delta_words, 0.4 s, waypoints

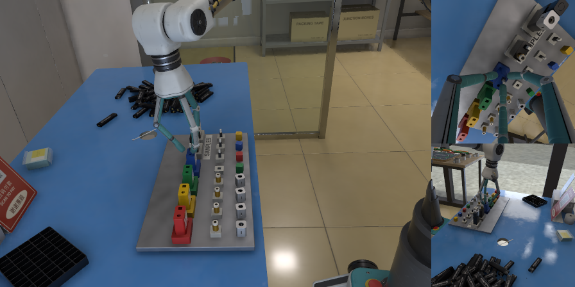R -90 455 708, 12 99 -1, 99 -12 1, 21, tips 0 -19 200, 14 8 199, -14 8 199. Base. Camera 538, -3 54 84, 100 6 0

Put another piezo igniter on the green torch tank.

R right 17 up 20 away 7 cw 1 tipleft 2 close 2t500503500i500500500m499500500 B500500500
